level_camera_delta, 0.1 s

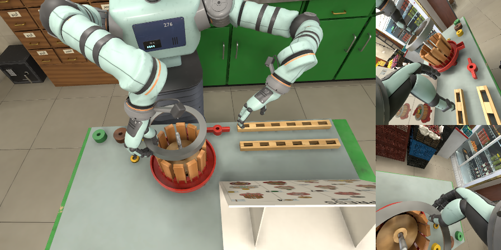R -130 456 275, 20 96 19, -72 28 -64, 12, tips 12 25 104, 21 49 105, 5 51 105. L 150 533 410, 0 100 0, 86 0 52, 69, tips 12 2 105, 20 -80 106, 6 -80 105. Base. Camera 686, -7 80 60, 100 8 0

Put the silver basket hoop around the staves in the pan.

R508526501501496498488t502519493i498490496m499492497 L499500500500500500500t500500500i500500500m500500500 B500500500
